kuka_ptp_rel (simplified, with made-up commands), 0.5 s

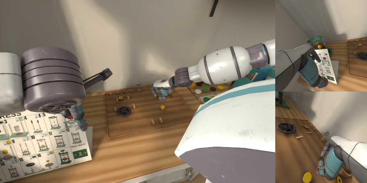R joints 87 109 -97 120 39 -24 57, 441 -623 53, 3 -1 -100, 98 -18 3, 6, tips 24 38 133, 27 74 136, 9 55 84. L joints 134 15 -98 130 67 -92 116, 499 -133 296, 0 0 -100, -100 1 0, 46, tips 21 -12 153, 21 -103 155, 8 -54 93. Torso joints 453. Base. Head -52 42. Camera 181 -66 637, 46 -59 -66, -79 -62 0

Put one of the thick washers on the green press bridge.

R: PTP_REL {A1 3.57, A2 -6.43, A3 9.79, A4 6.02, A5 7.34, A6 -16.16, A7 0.14}
R: GRIP(0.0)
R: SET_thumb({thumb_x 0.1, thumb_y 2.5, thumb_z -0.8})
R: SET_index({index_x 1.1, index_y -2.3, index_z -1.1})
R: SET_middle({middle_x 0.0, middle_y 0.0, middle_z -3.4})
L: PTP_REL {A1 -0.06, A2 -0.09, A3 -0.05, A4 -0.01, A5 -0.04, A6 -0.01, A7 0.08}
L: GRIP(45.9)
